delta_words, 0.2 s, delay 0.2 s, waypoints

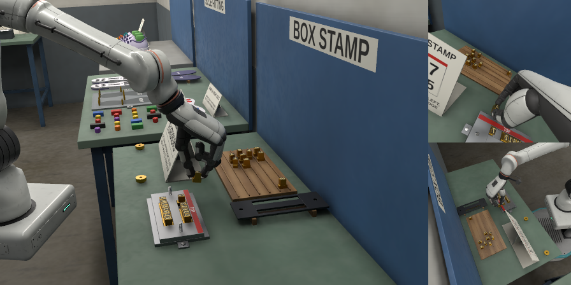R -59 479 1081, -13 99 8, 98 12 18, 2, tips 21 50 176, 23 83 179, 9 63 94, -14 59 84, -31 58 76. Base. Camera 563, -1 35 94, 100 4 0

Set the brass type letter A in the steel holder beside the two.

R left 33 down 10 near 59 tipnear 1 tipleft 3 close 2t501506498i501494498m500500500r500500500l501500501 B500499500
